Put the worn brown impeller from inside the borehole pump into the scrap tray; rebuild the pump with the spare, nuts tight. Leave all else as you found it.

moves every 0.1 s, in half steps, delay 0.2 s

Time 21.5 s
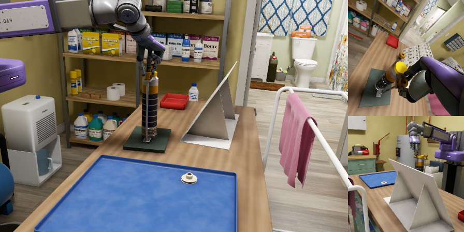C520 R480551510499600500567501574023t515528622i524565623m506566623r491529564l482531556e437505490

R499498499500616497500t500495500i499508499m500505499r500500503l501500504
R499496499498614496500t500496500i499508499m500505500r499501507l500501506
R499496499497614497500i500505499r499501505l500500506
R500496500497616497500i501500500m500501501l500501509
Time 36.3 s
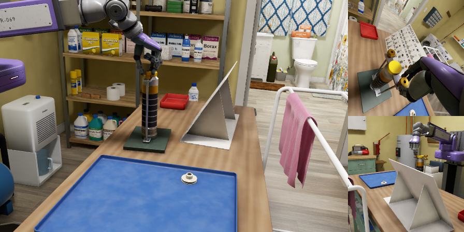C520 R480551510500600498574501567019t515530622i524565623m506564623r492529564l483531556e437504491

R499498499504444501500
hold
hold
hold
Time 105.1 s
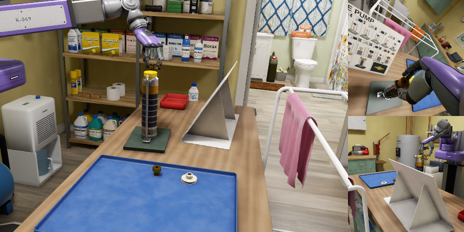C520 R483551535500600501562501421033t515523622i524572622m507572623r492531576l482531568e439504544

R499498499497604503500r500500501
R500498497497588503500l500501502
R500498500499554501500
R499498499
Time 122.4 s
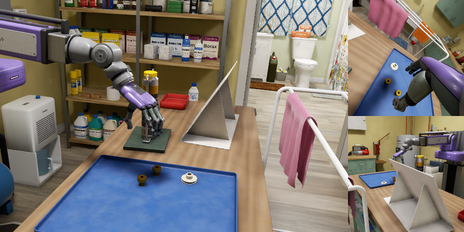C520 R482578462500600499594500467074t515504622i521593622m504593623r488592619l472592603e430526474

R497408572503490500500
R499410574503490500500
R497412578503490500500i500499500l500501500
R498424586500488500500
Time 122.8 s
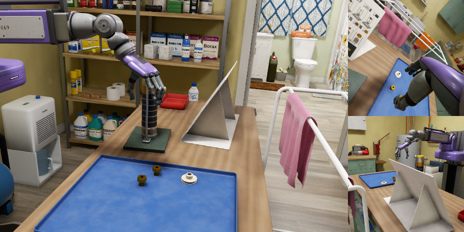C520 R482559477500600500596500473073t515503622i521591622m504592623r488592619l472590604e429512484

R498440595500488500500
R499462605501490501500
R498480612503490500500
R498496612503490500500
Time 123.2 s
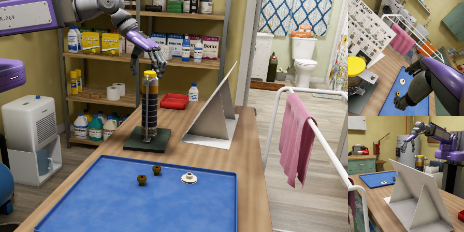C520 R482547496500600499598500480072t515504622i521591622m504592623r488591619l472591603e429502498

R497502608503490500500
R496504591500492500500
R497504567500494500500
R498502540
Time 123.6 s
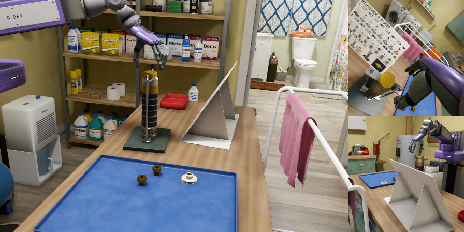C520 R482547518500600499599500486072t515504622i521591622m504592623r488591619l472591603e429501514

R499500516503498500500
hold
hold
R499518499
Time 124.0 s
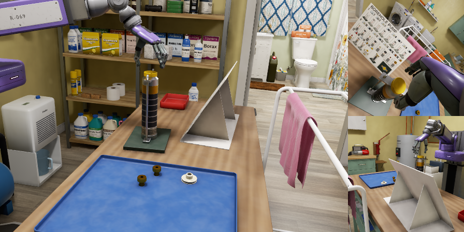C520 R482547523500600500599500488072t515504622i521591622m504592623r488591619l472591603e429502518

R499540499500498500500
R499554499
R499556499
R499550499
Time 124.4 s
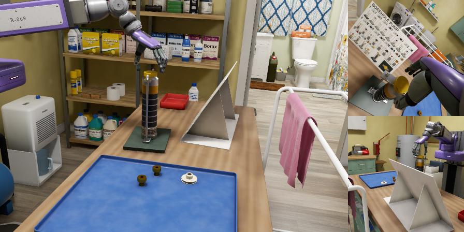C520 R482554524500600500599500489072t515504622i521591622m504592623r488591619l472591603e429507518

R499536499
R497518497
hold
hold
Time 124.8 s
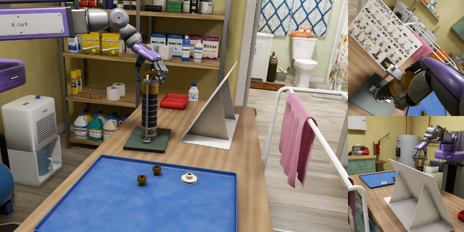C520 R482562524500600500599500489072t515504622i521591622m504592623r488591619l472591603e429514518

hold
Rt500503500i500497501m500497500r500497500l500497501
Rt500506500i500493501m500493500r500493500l500494502
Rt500510500i500490501m500490500r500490500l500492503
Rt500510500i500489500m500489500r500489500l501492502
Rt500508500m500489500r500489500l501491502
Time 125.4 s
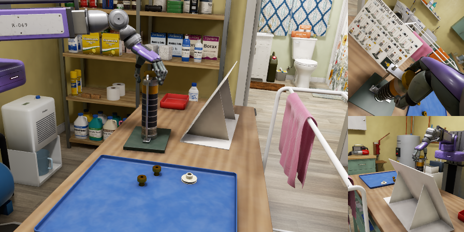C520 R482562524500600500599500489064t515507622i521586623m504587623r488587619l472587605e429514518

Rt500502500i500507499m500495500r500495500l500497501
Rt501508499i500499500m500497499r499500500
Rt502523495i499490500m500493498r500502500l500501500
Rt503534490i499480499m500489497
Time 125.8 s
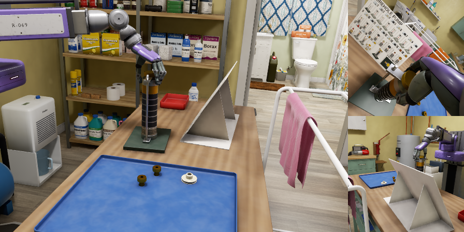C520 R482562524500600500599500489054t515513623i521584623m504580623r488577620l472580607e429514518

Rt502532490i499484499m500488497
Rt503535488i500479497m501483496r500498500l500498500
Rt502534488m501482496r500495500l500495501
hold
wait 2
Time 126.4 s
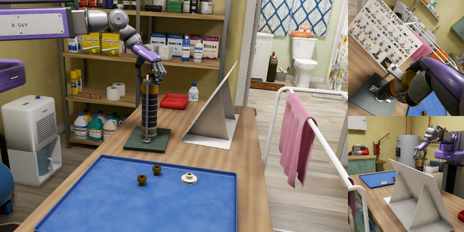C520 R482562524500600500599500489049t516516622i522580623m504580623r488575620l472577607e429514518

R499480499
R499462499
R499440499
R498428493
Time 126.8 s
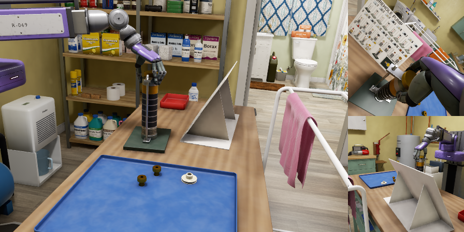C520 R482561524500600500599500489049t515516622i522580623m504580623r488573620l472575608e429511518

R499424472500494500500
R499432446500488500500
R497460417500482500500
R496490397500478500500
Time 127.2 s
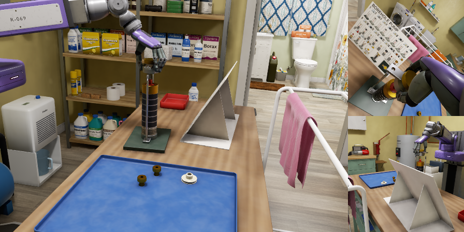C520 R482547520500600500600500491049t515516622i522580623m504580623r488573620l472575608e429501513

R491506388500476500500
R486512390500476500500
R484526396500476500500
R482546406500478500500
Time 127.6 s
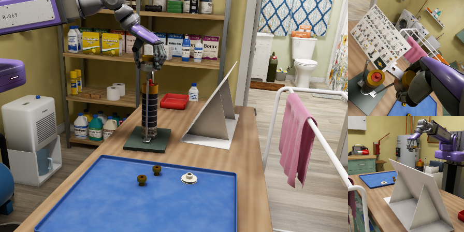C520 R481546500500600500600500507049t515516622i522580623m504580623r488573620l472575608e429501492

R480568420499478499500
R476580433499478499500
R470584438500478500500
R468584441500478500500
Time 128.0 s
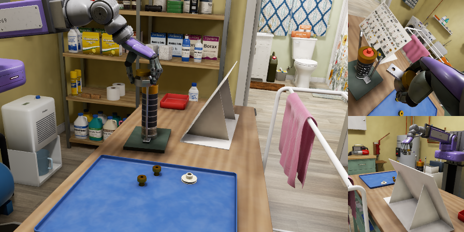C520 R477558482500600500597500524049t515516622i522580623m504580623r488573620l472575608e426512475

R463584443499478501500
R459584447499478501500
R455584451500478500500
R452584454499478499500
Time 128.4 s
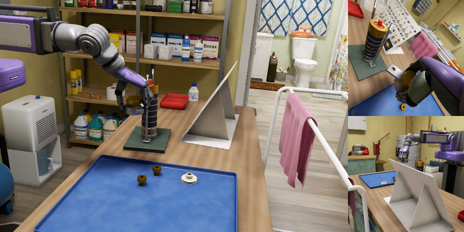C520 R471576470500600500592500539049t515516622i522580623m504580623r488573620l472575608e423527463

R452584460499480499500
R455584468499482501500
R468584478499488501500
R483578489499494501500
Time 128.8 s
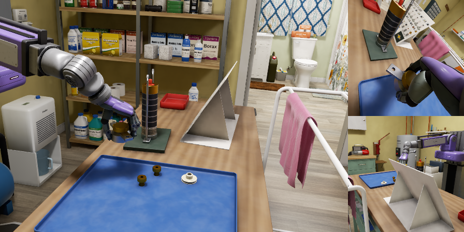C520 R462595462501600500585499552049t515516622i522580623m504580623r488573620l472575608e417542454

R493562496
R496542499
R497520500500500500500
hold
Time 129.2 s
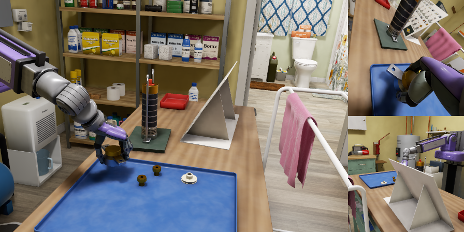C520 R459611459500600500583500556049t515516622i522580623m504580623r488573620l472575608e416553452

hold
hold
hold
hold
hold
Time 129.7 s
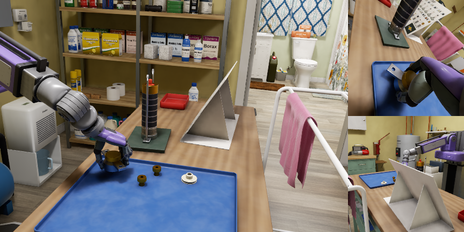C520 R458613459500600500583500556049t515516622i522580623m504580623r488573620l472575608e416554452

hold
R499510501
R499524501
R500526500
R499518499
R497506500
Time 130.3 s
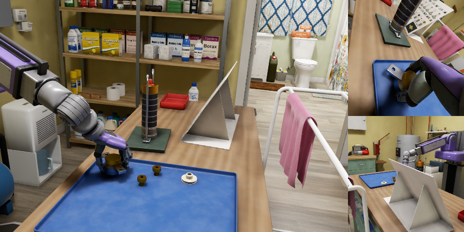C520 R459617460500600500583500556049t515516622i522580623m504580623r488573620l472575608e417558452

R497500500
hold
hold
R499496499
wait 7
R500502500t501525494i498486499m501488498
R500504500503498500500t500508499i499496500m500496500
R500502500504498501500t500499500i500501500m500501500
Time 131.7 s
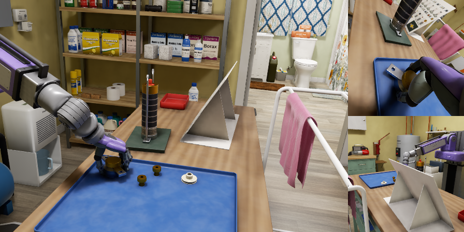C520 R458618460500600500583500556049t515516622i522580623m504580623r488573620l472575608e417559452

R499502499503500503500r500501500l500501500
R499502499503500503500i501501500m500501500r500502500l500502500
Rt500499500i500501500m500501500
R500502500503500503500t500497499i500503500m500504500r500504500l500504499
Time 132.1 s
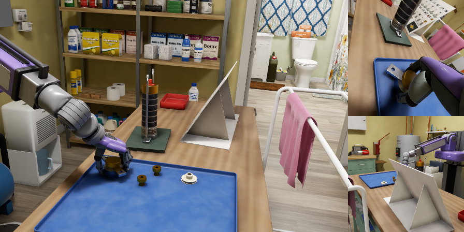C520 R458618460499600502583500556053t515514622i522582623m504582623r488574620l472575608e418559451

R500500500t500492500i500507500m500508500r500509500l500509498
R499484499500500500500t500490499i500508499m500512499r500513500l500510498
R499464499497500497500t500495500i499505499m501512499l500509497
R497446500496500496500t500499500i499501500m500503500
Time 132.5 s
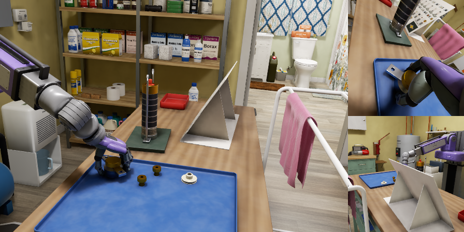C520 R458618460498600503583500556063t515509622i522587623m504586623r488580620l472582606e418558450

R497438500t500502500i499498500m500497500
R499442499496500499500t500502500m500494500
R499454499m500496500
R500474500500500500500
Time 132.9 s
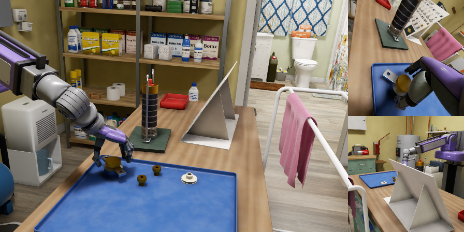C520 R458607459500600501583500556069t515506622i521589623m504591623r488588620l472589604e416549452

hold
hold
hold
hold
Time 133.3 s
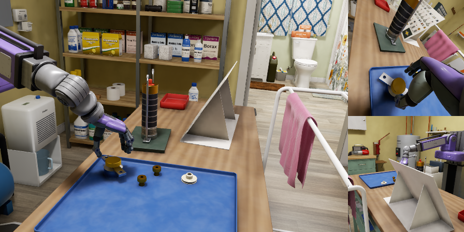C520 R459602459500600500583500556066t515507622i521588623m504588623r488588620l472589604e416546452

hold
R509482505500504500500t500498500i500502500m500501500r500502500l500502499
R519462512500508500500t500497500i500503500m500503500r500503500l500503499
R530438523500514500500r500503500
R539422532500518500500
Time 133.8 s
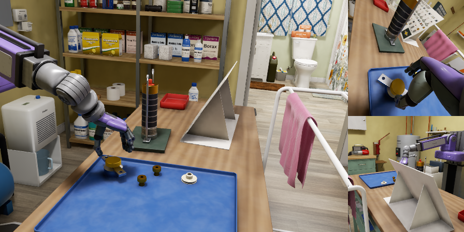C520 R460599461500600500584500554069t515506622i521590623m504589623r487590620l472590604e417543453

R546410539500522500500
R545406543501522499500
R539404546500522497500
R535402550500522497500
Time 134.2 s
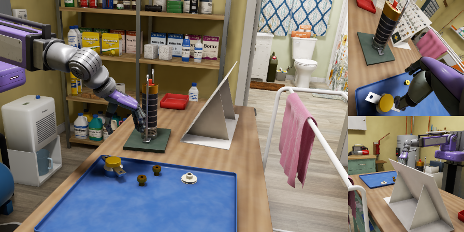C520 R469582468499600500591501542072t515504622i521591622m504591623r487591620l472592603e422529462

R532402553501522499500
R528402555501522499500
R522404558500522500500
R515408562500522500500
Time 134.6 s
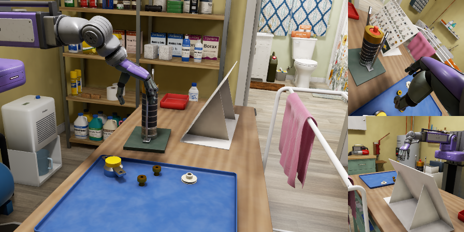C520 R475564477500600500596500529072t515504622i521591622m504591623r487591620l472592603e425518471

R514426577500524500500
R513448593501524499500
R514476604501524499500
R511496610500524500500
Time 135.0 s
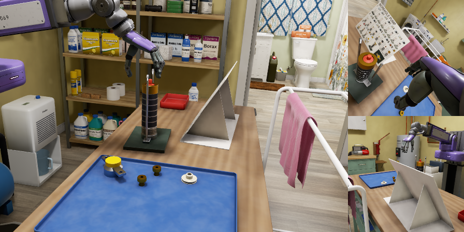C520 R480547494500600500599500510072t515504622i521591622m504591623r487591620l472592603e428501490

R507508609500522500500
R504508600501520499500
R500506578501516499500
R498504551501512499500
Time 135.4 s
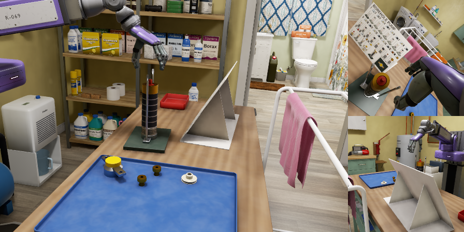C520 R482547516500600500600500494072t515504622i521591622m504591623r487591620l472592603e429502511

R498502526
hold
hold
hold
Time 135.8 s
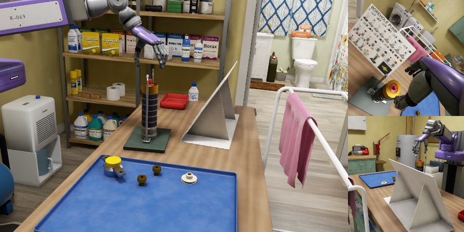C520 R482548524500600500599500488072t515504622i521591622m504591623r487591620l472592603e429502518

hold
hold
R498498496
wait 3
R498516496
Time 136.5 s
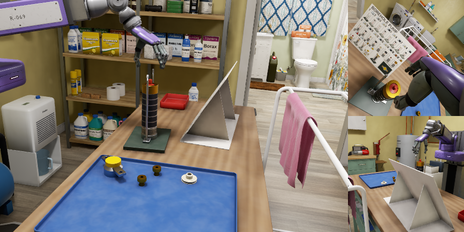C520 R482548523500600500599500489072t515504622i521591622m504591623r487591620l472592603e429502518

R498536496
R498554496
R497564497
R497564497
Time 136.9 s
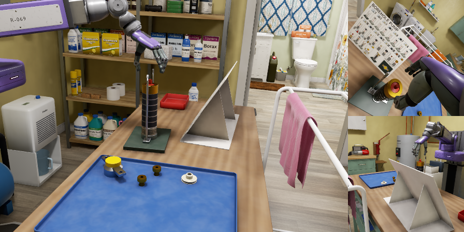C520 R482555523500600500599500489072t515504622i521591622m504591623r487591620l472592603e429508517

R499556499
R500544497
R499530499
R497516497
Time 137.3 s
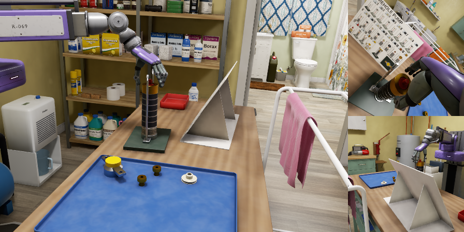C520 R482567523500600500599500489072t515504622i521591622m504591623r487591620l472592603e429518517

hold
hold
hold
Rt500503500i500497500m500496500r500497500l500497501
